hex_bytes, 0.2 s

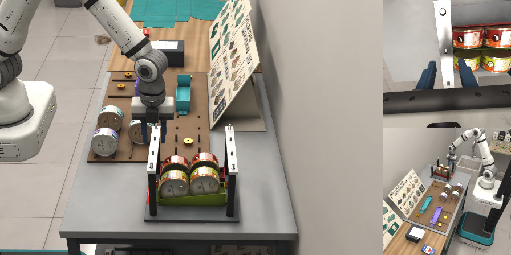R -96 850 1276, 0 100 2, 100 0 0, 38. Base. Camera 1044, 0 54 84, 100 -1 0

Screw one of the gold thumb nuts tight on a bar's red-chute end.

98083979B7FF8006BA8AB800800800
